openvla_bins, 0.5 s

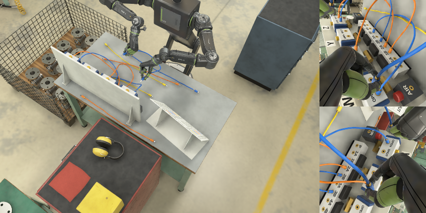R -227 -361 1830, -74 48 47, 48 87 -14, 2, tips 14 35 124, 16 59 125, 6 45 63, -10 43 56, -22 42 51. L -105 -192 1795, -27 90 34, 83 40 -39, 1, tips 15 -36 124, 19 -60 126, 7 -45 63, -10 -43 56, -22 -42 51. Base. Camera 2550, 3 -48 -88

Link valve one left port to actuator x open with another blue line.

100 143 91 141 106 82 2 128 129 128 128 127 128 128 128 128 128 128 128 128 128 128 51 138 182 129 128 131 1 129 128 127 128 128 128 128 128 128 128 128 128 128 128 128 128 128 128
